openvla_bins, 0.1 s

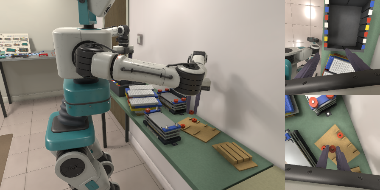R 241 78 930, -2 93 37, 99 8 -14, 24. L -125 -160 1260, -3 93 37, 77 -22 60, 91. Base. Camera 500, 2 -93 -37

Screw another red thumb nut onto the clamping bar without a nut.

126 117 121 128 118 124 36 128 128 128 128 128 128 181 128 128 128
